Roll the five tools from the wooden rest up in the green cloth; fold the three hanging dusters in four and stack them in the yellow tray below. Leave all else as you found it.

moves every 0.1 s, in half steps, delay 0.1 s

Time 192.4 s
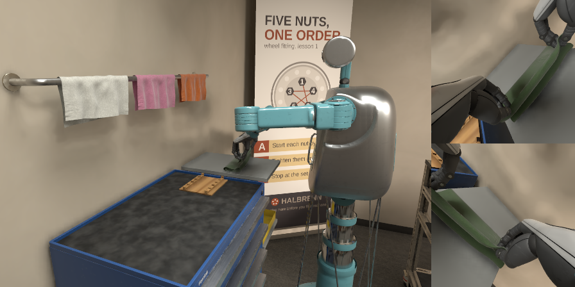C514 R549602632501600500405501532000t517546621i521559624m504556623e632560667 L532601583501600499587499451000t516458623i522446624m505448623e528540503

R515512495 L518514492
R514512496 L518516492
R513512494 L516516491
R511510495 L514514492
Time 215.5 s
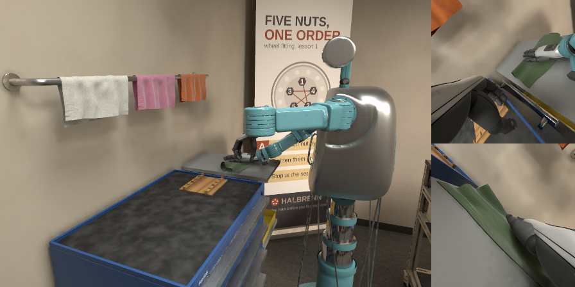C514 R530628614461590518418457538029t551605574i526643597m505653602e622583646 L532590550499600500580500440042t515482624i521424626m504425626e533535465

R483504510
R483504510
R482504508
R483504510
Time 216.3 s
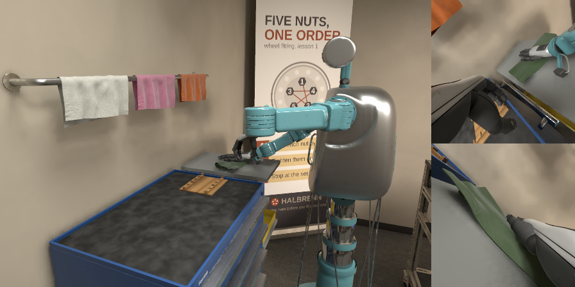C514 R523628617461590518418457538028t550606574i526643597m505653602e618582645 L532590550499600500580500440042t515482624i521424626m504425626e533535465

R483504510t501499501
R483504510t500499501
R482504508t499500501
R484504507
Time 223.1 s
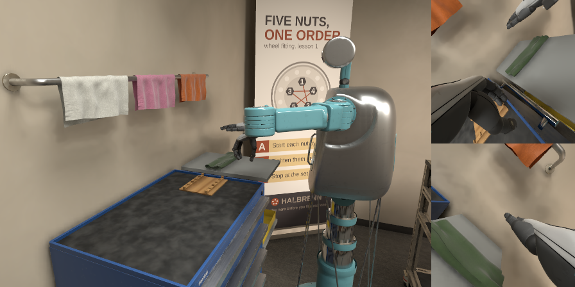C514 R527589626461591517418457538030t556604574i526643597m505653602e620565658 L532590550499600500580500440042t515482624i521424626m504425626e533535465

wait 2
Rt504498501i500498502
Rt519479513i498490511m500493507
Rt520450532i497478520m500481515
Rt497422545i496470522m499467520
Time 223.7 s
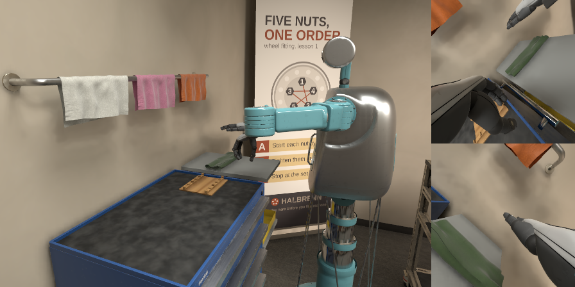C514 R527589626461591517418458538034t567595580i525638603m505650606e620565658 L532590550499600500580500440042t515482624i521424626m504425626e533535465

Rt454408540i497477515m499465515
Rt442427521i498483509m500472509
Rt459459505i499491504
Rt483480496m500493501
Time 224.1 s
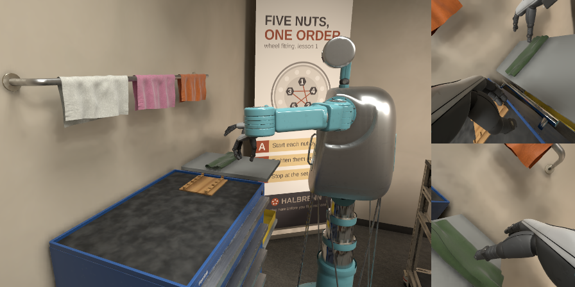C514 R527589626461591517418458538096t529500626i522610623m504611625e620565658 L532590550499600500580500440042t515482624i521424626m504425626e533535465

Rt491492498
hold
R500494500e502504495 L500494500e503504497
R500484500e505508487 L500484500e505506496
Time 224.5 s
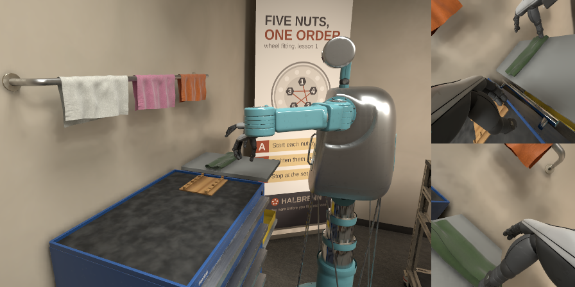C514 R527589626461591517418458538096t516488623i522606624m504606625e620565658 L532590550499600500580500440042t515482624i521424626m504425626e533535465

R499474498e506504484 L500474500e506500495
R502466499e507494481 L502466499e506490495
R500458500e507484481 L500458500e509480496
R500450500e507478481 L500450500e507474497
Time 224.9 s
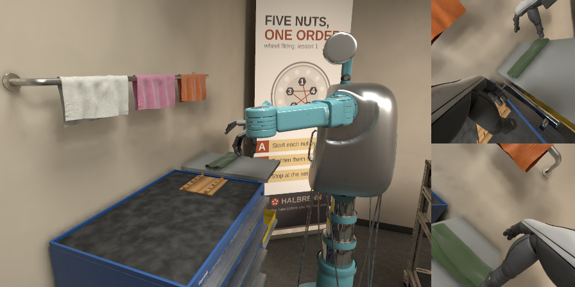C514 R527582626461591517418458538096t515487623i522606624m504606625e622564654 L532583550499600500580500440042t515482624i521424626m504425626e534533464

R500448500e505474482 L500448500e507472497
R500450500e504472485 L500450500e507470497
R500456500e505470487 L500456500e505468498
R500460500e506470489 L500458500e505468498
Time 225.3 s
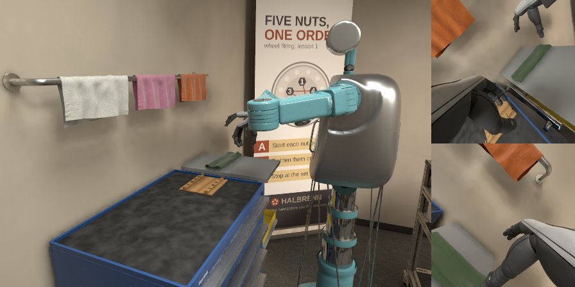C514 R527571626461591517418458538096t515487623i522606624m504606625e623558651 L532572550499600500580500440042t515482624i521424626m504425626e536527464

R500458500e503468488 L500456500e506468499
R500456500e503468488 L500456500e506468499
R500458500e504468489 L500460500e506468499
R500458500e504468489 L500458500e504468500
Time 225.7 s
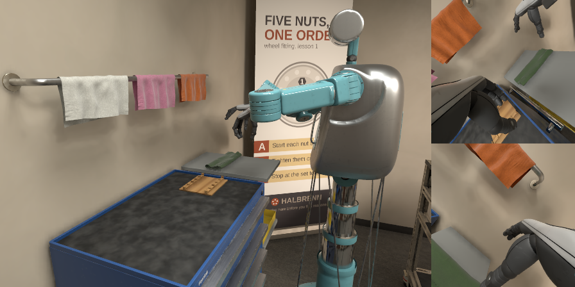C514 R527562626461591517418458538096t515487623i522606624m504606625e623551649 L532563550499600500580500440042t515482624i521424626m504425626e537520464

R500460500e504468489 L500460500e504468500
R500456500e503468488 L500458500e504468500
R500456500e503468488 L500456500e504466500
R500460500e504466489 L500458500e504466500
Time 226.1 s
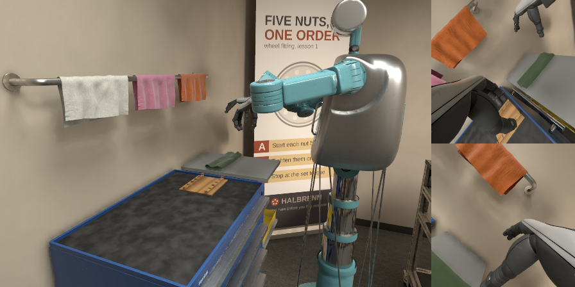C514 R527553626461591517418458538096t515487623i522606624m504606625e624544646 L532554550499600500580500440042t515482624i521424626m504425626e538513464

R500460500e502466490 L500460500e504466500
R500458500e501468488 L500458500e504468500
R500458500e501468488 L500458500e504470500
R500456500e501466488 L500456500e504470500
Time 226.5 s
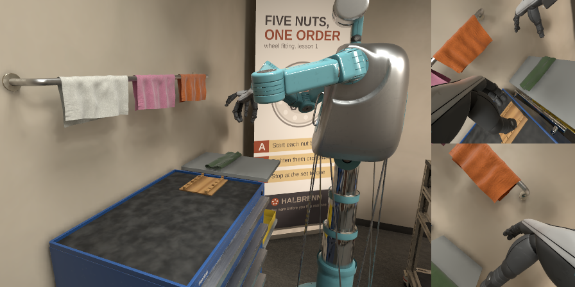C514 R527544626461591517418458538096t515487623i522606624m504606625e625537644 L532545550499600500580500440042t515482624i521424626m504425626e539506464

R500456500e501466488 L499456503e503468501
R500458500e501468487 L501458502e503468501
R500460500e501470487 L500460500e504470500
R500460500e502472484 L500460500e504472500
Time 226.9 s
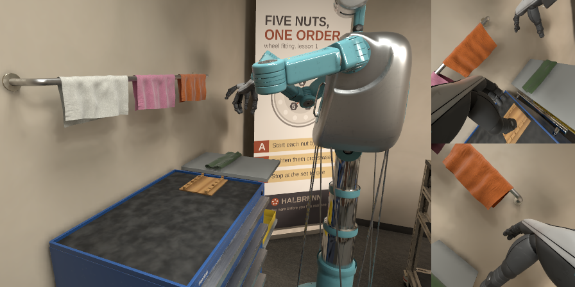C514 R527535626461591517418458538096t515487623i522606624m504606625e625530641 L532536550499600500580500440042t515482624i521424626m504425626e539499464

R500460500e502472484 L500460500e504474500
R500466500e503474483 L500466500e506478499
R500476500e505482482 L500476500e506484499
R500486500e503494481 L500486500e507498501
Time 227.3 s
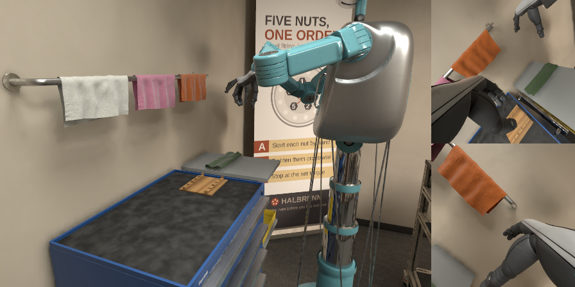C514 R527527626461591517418458538096t515487623i522606624m504606625e626525638 L532528550499600500580500440042t515482624i521424626m504425626e540495465

Re500504485 Le505508502
hold
hold
hold
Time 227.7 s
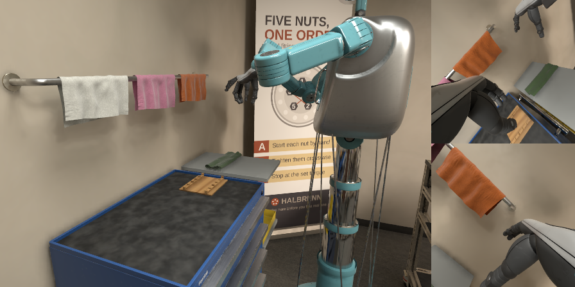C514 R527526626461591517418458538096t515487623i522606624m504606625e626526636 L532527550499600500580500440042t515482624i521424626m504425626e541496465

hold
R499496498t500509501i500496501m500496500 L496496502t501498500i500502500m500501500
R497494497t500514501i500491501m500490500 L490490502t501494499i500504499m500503499
R493488494501500502500t500516501i500487501m500487500 L484484503503498501500t500497500
R490484493t500513500i500487500m500488500 L478478505503498503500t500497499i500503499
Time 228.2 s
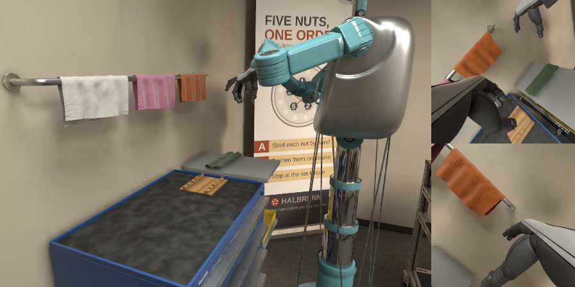C514 R527525626461590517418457538087t516498624i521599625m504600625e625525635 L531526551499600500580501440037t515479624i521427625m504427625e541495465

R489476490502498504500t499513500i500488500m500488500 L470470507503498503500t500501500i500500501
R485472487t499513500i500488500m500488500 L464464508502498504500t500498500i500501500
R484468485502498504500t500514500i500488500m500488500 L457458511502496505500t500494500i500503500m500502500
R482464484502498504500i500488500m500488500 L453454512504496505500t500501501i500499500m500500501
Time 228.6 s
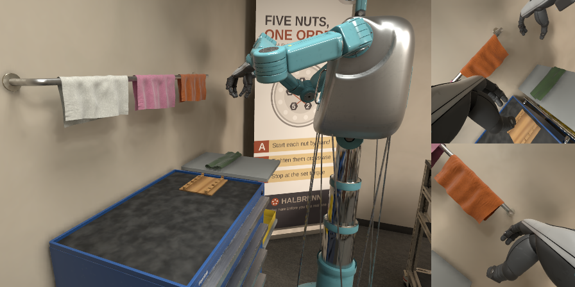C514 R524520623459590518418455537056t515513624i521583625m504585625e621523634 L524519552497600502581504442034t515477624i521428625m504428625e539492467

R482462484502496504500t500503500i500495500m500489500 L450452512504496505500i500499500m500499500
R481462482502496504500t500502500i500495500m500495500e476474504 L450452512502496505500m500499500
R481464482502498505500t500498500i500499500m500501500e475466513 L449452512503496507500t500502500
R482462484502498505500t500505499i500494499m500500499e475468509 L450452512505496506500
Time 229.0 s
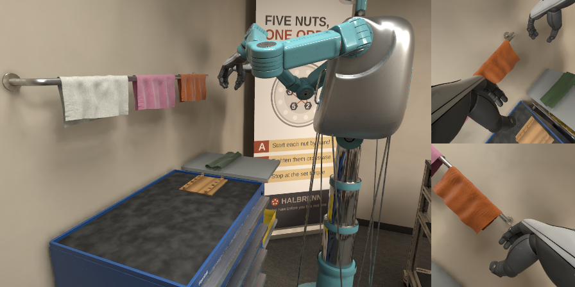C514 R520512620456588518419452534040t515520624i521575625m504574625e615518634 L514509555493600504583508445035t515478625i521428625m504428625e537488471

R482462484502498504500t500501500i500498500m500498500 L450452512504496505500
R481462482502496504500t500503500i500497500m500498500 L450450512504496505500
R479464483502496504500t501508499i499495499m500496500 L449454512502496505500
R478466486502498504500t500501500i500499500m500500501 L449456512502496505500
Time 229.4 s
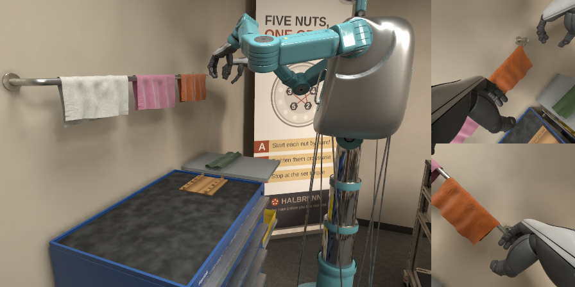C514 R516504616453586519420450532035t515522624i521571625m504573625e610513633 L503499558490599507584512447036t515479624i521428625m504428625e535484476

R477468488502498504500t500498500i500502500m500499500 L448462517502498505500
R474472490502498504500m500501500 L448468517502498504500
R470476492500498504500 L447476518501496502500
R466478493501500506500 L445480518500496500500e494478536
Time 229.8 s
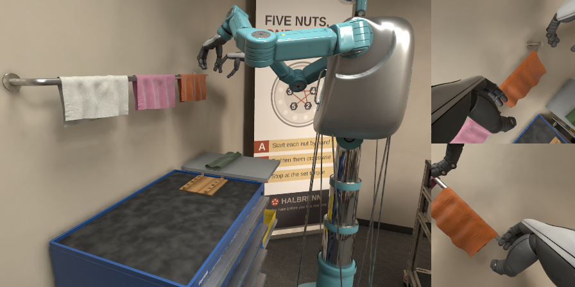C514 R510498614451585519420447530035t515522624i521572625m504572625e605509630 L491491561487599508585515449036t515479624i521428625m504428625e533480482

R462482498 L442488522499498498500e495474537
R460484498502500504500 L442494522498498496500e496480546
R461486500 L442496522498498496500e498480549
R461488500502498504500 L443498524498498496500
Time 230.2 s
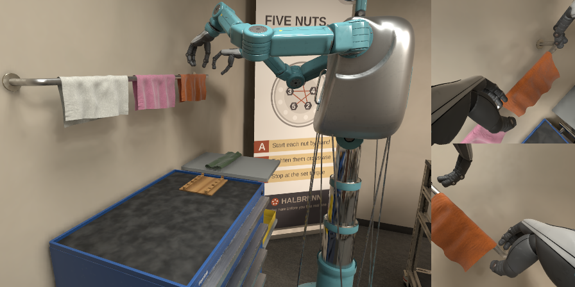C514 R502494613449583520422445530036t515521624i521572625m504573625e601504627 L479489565490599506586512451036t515479624i521428625m504428625e533475492

R463490501 L446498522498498496500
R468490501502500504500 L454498519498498496500
R474490501 L463498515497498499500
R479492498 L470500511497498499500
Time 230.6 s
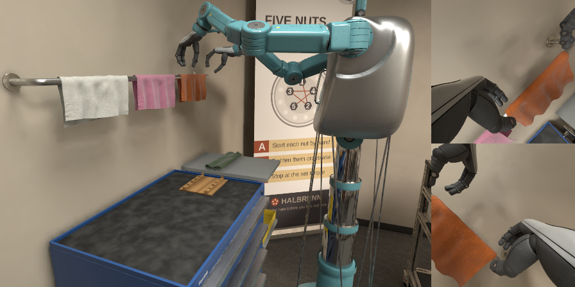C514 R494492614447582520423443529036t515521624i521572625m504573625e598499624 L469489570494600505587508452036t515479624i521428625m504428625e534470503

R485496500501500502500e493486499 L478500510
R489496500e496486506 L487498506
Re498490505 L495500502
hold
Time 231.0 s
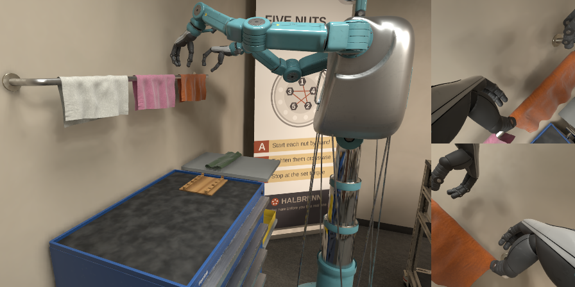C514 R491491614446582521423443529036t515521624i521572625m504573625e597497624 L465489571494600504587507452036t515479624i521428625m504428625e535467508

hold
L500500500
hold
hold
R498502501 L500502500
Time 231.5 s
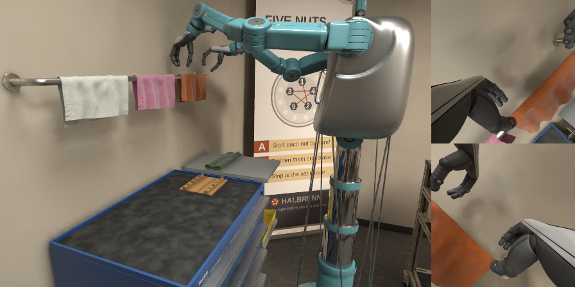C514 R491491614446582521423443529036t515521624i521572625m504573625e597497624 L465489571494600504587507452036t515479624i521428625m504428625e535467508

R498504501 L498504501
R496506500 L498508501
R493510503 L498512501
R491514504 L498516501
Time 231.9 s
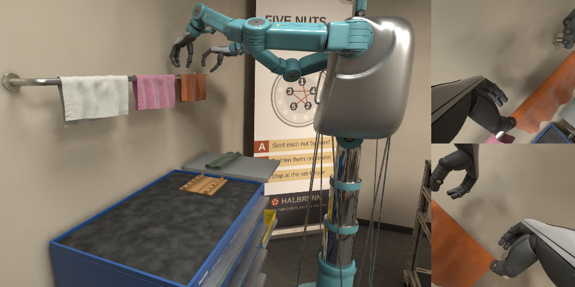C514 R491492614446582521423443529036t515521624i521572625m504573625e597497624 L464490572494600504587507452036t515479624i521428625m504428625e535468508

R490516502 L498520501
R488516503 L500522500
R488516503e502496504 L498520501
R488518503e499490507 L498520501
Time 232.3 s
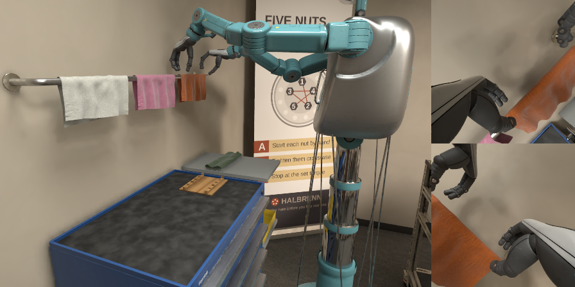C514 R488496615446582521423443529036t515521624i521572625m504573625e597497623 L464494572494600504587507452036t515479624i521428625m504428625e535471507

R489516505e501492506 L498520501
R490516507498500501500 L498520501
R489516505 L498520501
R491516504 L498518501
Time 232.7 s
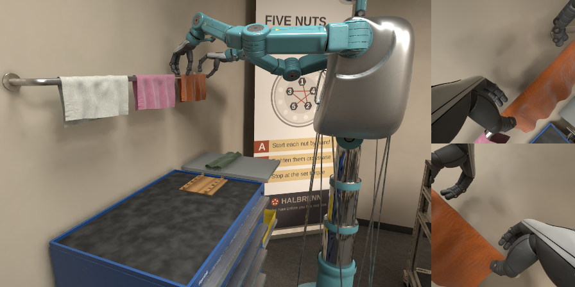C514 R486499616446582520424442529036t515521624i521572625m504573625e596496623 L464499572494600504587507452036t515479624i521428625m504428625e534473507

R492512501e499492503 L498514501499500498500
R494508501e499488507 L500510500
R496504502e499488507
L500502500
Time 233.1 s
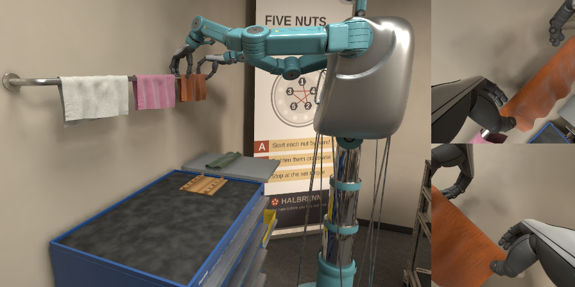C514 R484501616446582520424442529036t515521624i521572625m504573625e596494624 L464501572495600503588506452036t515479624i521428625m504428625e535474507

hold
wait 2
Rt500505500i500496500m500495500 L500500500t500494500i500504500m500505500
hold
Ri500496500 Li500504500
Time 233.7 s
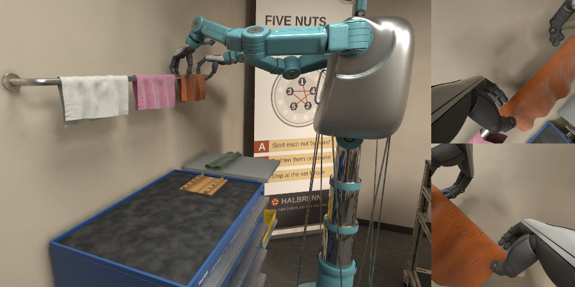C514 R484501616446582520424442529033t515523624i521570625m504570625e596494624 L464501572494600503588506452032t515476625i521430625m504430625e535474507

Rt500504500i500496500m500495500 Lt500495500i500504500m500505500
Ri500496500m500495500 Lt500496500i500504500m500505500
Rt500503500i500496500 Lt500496500i500504500m500505500
Rt500503500i500496500m500495500 Lt500496500i500504500m500505500
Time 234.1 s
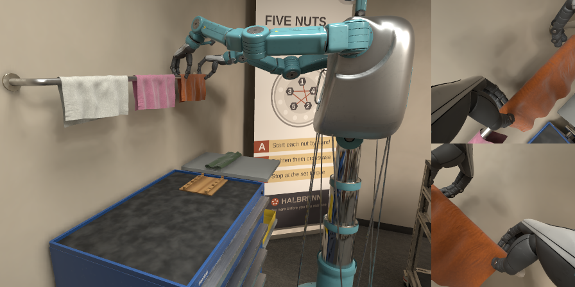C514 R484501616446582520424442529022t515528624i521565625m504564625e596494624 L464501572494600503588506452020t515471625i521435625m504436625e535474507

Rt500503500i500496500m500495500 Lt500495500i500505500m500505500
Rt500503500i500495500m500495500 Lt500495500i500505500m500506500
Rt500504500i500495500m500494499 Lt500493499i500506499m500507499
Ri500494500m500498499 Lt500496499i500503499m500503499
